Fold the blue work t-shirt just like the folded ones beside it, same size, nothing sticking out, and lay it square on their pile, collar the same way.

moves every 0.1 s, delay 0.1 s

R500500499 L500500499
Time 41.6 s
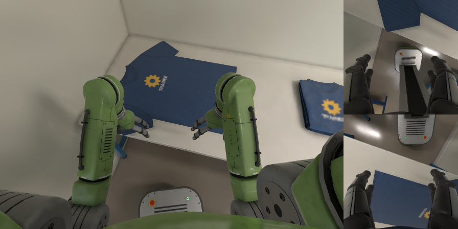C561 R539651318500600500401500489126t518426647i518574647m482574647r482426647e548616247 L457651316500600500599500511126t518574647i518426647m482426647r482574647e449616244 E494560

E490499
E466496
E433491
E401487
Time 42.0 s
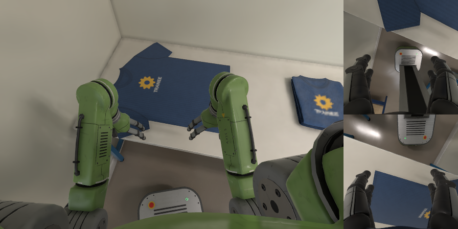C560 R529651322500600500403500477126t518426647i518574647m482574647r482426647e547616252 L448651310500600500597500523126t518574647i518426647m482426647r482574647e449616238 E487560

E379485
E372484
E383485
E408489
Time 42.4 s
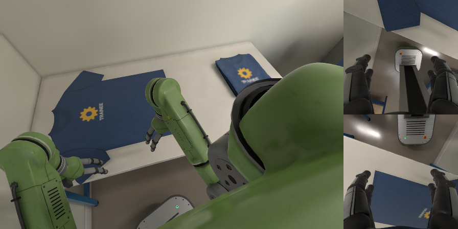C556 R488652325500600500423500436126t518426647i518574647m482574647r482426647e535617271 L420652278500600500577500564126t518574647i518426647m482426647r482574647e453617214 E460556

E444493
hold
hold
hold
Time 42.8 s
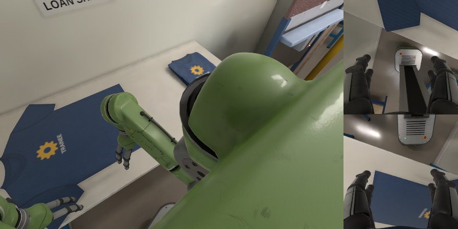C555 R465653319500600500442500419126t518426647i518574647m482574647r482426647e524618278 L412653257500600500558500581126t518574647i518426647m482426647r482574647e460617203 E446554

hold
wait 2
B500501499
B503505491
B509514476
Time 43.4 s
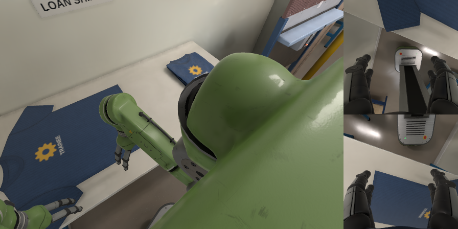C555 R465653319500600500442500419126t518426647i518574647m482574647r482426647e524618278 L412653256500600500558500581126t518574647i518426647m482426647r482574647e459617203 E446554

B516524459
L495501498 B521531446
B524535438
B525537435
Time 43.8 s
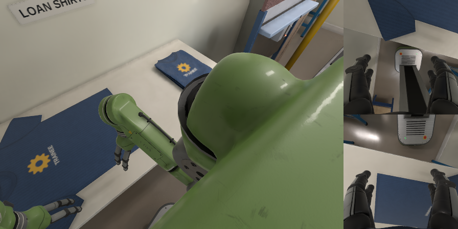C555 R464653319500600500442500419126t518426647i518574647m482574647r482426647e524618280 L411652256500600500558500581126t518574647i518426647m482426647r482574647e462617203 E446554

B525536437
B522532444
B517525455
B510516471
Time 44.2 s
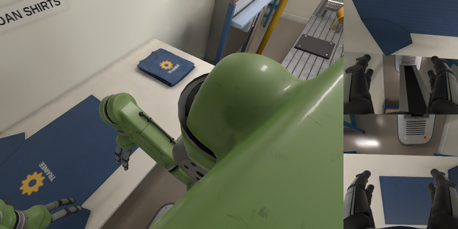C554 R466653319500600500442500419126t518426647i518574647m482574647r482426647e526618280 L413653257500600500558500581126t518574647i518426647m482426647r482574647e463617204 E446554

R504499501 B504507488
hold
hold
hold
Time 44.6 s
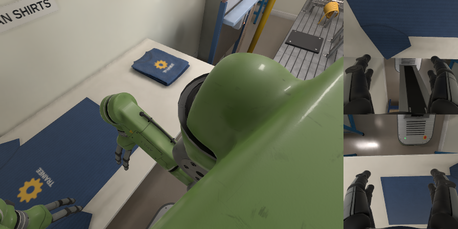C554 R466652319500600500442500419126t518426647i518574647m482574647r482426647e525618278 L413653257500600500558500581126t518574647i518426647m482426647r482574647e461617203 E446554

hold
hold
hold
hold
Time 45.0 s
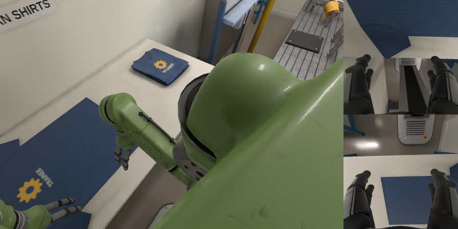C554 R465653319500600500442500419126t518426647i518574647m482574647r482426647e524618278 L412653256500600500558500581126t518574647i518426647m482426647r482574647e460617203 E446554

hold
hold
E509500
E532500
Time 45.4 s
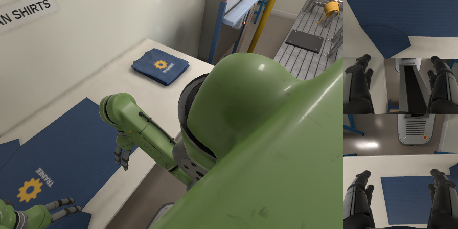C554 R465653319500600500442500419126t518426647i518574647m482574647r482426647e524618278 L412653257500600500558500581126t518574647i518426647m482426647r482574647e460617203 E446554

E565500
E593500
E606500
E599500
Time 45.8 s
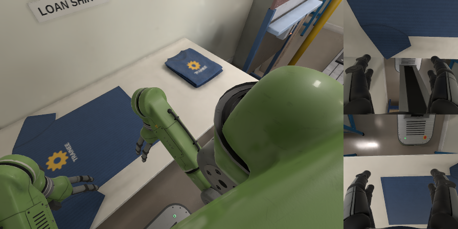C554 R495653326500600500418500443126t518426647i518574647m482574647r482426647e537618267 L424653285500600500582500557126t518574647i518426647m482426647r482574647e452617218 E465554

E573500
hold
hold
hold
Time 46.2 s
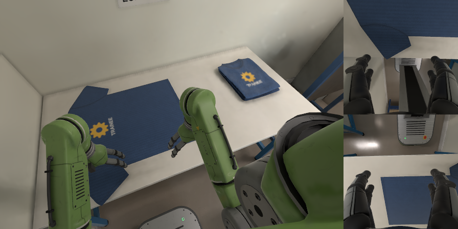C554 R518653324500600500406500465126t518426647i518574647m482574647r482426647e544618257 L439653302500600500594500535126t518574647i518426647m482426647r482574647e449617231 E480554

hold
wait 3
R500500500500499500500 L499500500500499500500
R500501502500498500500t500501500 L498501500500498500500t500499500i500501500m500501500r500499500
R501502504500497500500t500504501i500494502m500494502r500506502 L496502501500497500500t500496501i500507502m500507502r500493502
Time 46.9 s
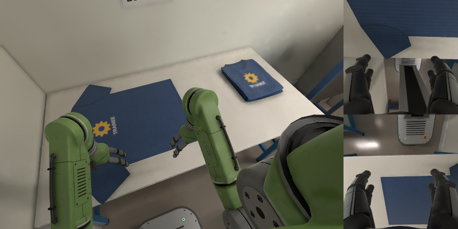C554 R518653324500600500406500465126t518426647i518574647m482574647r482426647e544618257 L439653302500600500594500535126t518574647i518426647m482426647r482574647e449617231 E480554

R501504506500495500500t500502500i500498500m500498500r500502500 L494503503500495500500t500498500i500502500m500502500r500498500
R501505508500493500500t500504501i500493502m500493502r500507502 L491505504500492500500t500496501i500506502m500506502r500494502
R501506510500491500500t500512503i500483504m500483504r500517504 L489507504500491500500t500489503i500516504m500516504r500484504
R501507513500489500500t500502499i500499499m500499499r500501499e496509511 L487508505500489500500t500498500i500501500m500501500r500499500e499503503
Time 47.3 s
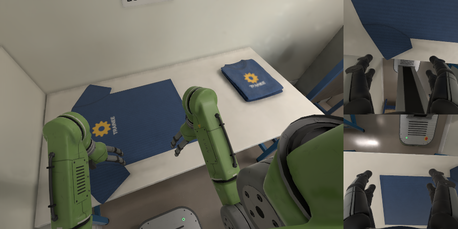C554 R519654327500600500409500458124t518429647i518570648m482570648r482430648e543618259 L436654304500600500591500542124t518571647i518430648m482430648r482570648e448619233 E480554

R502508515501487500500t500504501i500493501m500493501r500507501 L484508507500487501500t500494501i500509501m500509501r500491501
R502509517501486500500t500495498i500508497m500508497r500492497 L483509508500486501500t500504498i500492497m500492497r500508497
R502510518500485500500t500501499i500502498m500502498r500498498 L481510508501485500500t500499498i500497497m500497497r500503497
R502511519500484500500t500503499i500502498m500502498r500498498 L481511508501484500500t500498498i500497497m500497497r500503497
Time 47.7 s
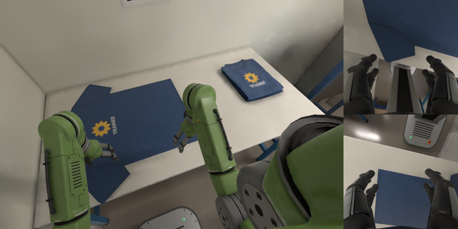C554 R519658334500600499420500439114t518434648i518564649m482564649r482436649e541621267 L429658307500600499579500561113t518565648i518436649m482436649r482564649e447621238 E480554

R502511519501484500500t500506499i500499499m500499499r500501499 L481511509501484500500t500494500i500501499m500501499r500499499e495505511
R502511518501484500500i500497499m500497499r500503499e498503507 L481510509500484501500t500496500i500504500m500504500r500496500e495503510
R503510518501484500500t500504499i500497499m500497499r500503499 L481510508500484501500t500496500i500505500m500505500r500495500e494504510
R503510519501484500500t500502500i500496500m500496500r500504500 L481510507501484501500
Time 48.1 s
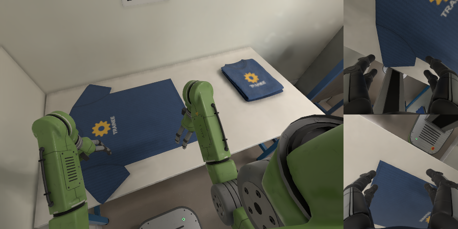C555 R520663342500600499436499424108t518439647i518563647m482563647r482437647e540622271 L421663311500600499564500577108t518561647i518436647m482436647r482564647e445623241 E480554

R502511519501484501500t500502500i500495500m500495500r500505500 L481511508501484500500i500504500m500504500r500496500
R502510518501484501500i500495500m500495500r500505500 L481510508501484500500t500499500i500504500m500504500r500496500
R502510518501484500500t500504500i500495500m500495500r500505500 L481510508500484501500t500496500i500505500m500505500r500495500
R502510519501484500500t500502500i500495500m500495500r500505500 L481511508500484501500t500498500i500505500m500505500r500495500
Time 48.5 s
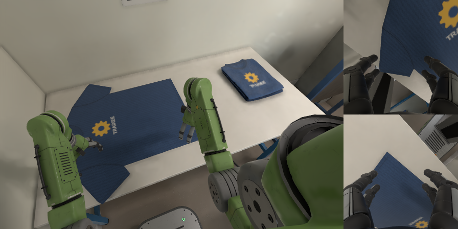C555 R521667351500600499456499410100t518442647i518558647m482558647r482442647e538623278 L413667315501600500543500590100t518558647i518442647m482442647r482558647e442626247 E480554

R502510519501484500500t500505500i500495500m500495500r500505500 L481511508501485501500t500495500i500505500m500505500r500495500
R503511518501484500500t500508500i500495500m500495500r500505500 L481510508501485500500t500493500i500505500m500505500r500495500
R503511518501485500500t500505500i500495500m500495500r500505500 L481510508500484500500t500495500i500505500m500505500r500495500
R502510519501485500500t500507500i500495500m500495500r500505500 L481510508500484501500t500493500i500505500m500505500r500495500
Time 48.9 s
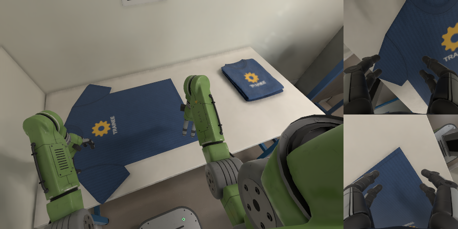C555 R522673359500600499480499402089t518448647i518552647m482552647r482448647e537623285 L404673318501600500521500598088t518552647i518448647m482448647r482552647e438629252 E480554

R502510519501484500500t500503500i500495500m500495500r500505500 L481511508501484501500t500497500i500505500m500505500r500495500
R502510518501484500500t500507500i500495500m500495500r500505500 L481511508501484501500t500493500i500505500m500505500r500495500
R502510518501484500500t500503500i500495500m500495500r500505500 L481510508501484500500t500493500i500505500m500505500r500495500
R502509517501485500500t500501500i500495500m500495500r500505500 L483509507501485500500i500505500m500505500r500495500
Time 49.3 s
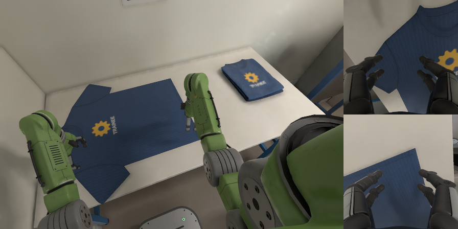C555 R523678369500600499507499400074t518455647i518546647m482546647r482454647e536623295 L394678323500600499493501600074t518545647i518454647m482454647r482546647e432631258 E480554

R502509515501487501500t500502500i500495500m500495500r500505500 L484508506500487501500t500499500i500505500m500505500r500495500
R502507513501489501500t500504500i500495500m500495500r500505500 L487507506500489501500t500497500i500505500m500505500r500495500
R502506511501490500500t500505500i500495500m500495500r500505500 L489506505501490501500t500494499i500508499m500508499r500492499
R502504508501492500500t500505500 L491505503501492500500t500485498i500520497m500520497r500480497
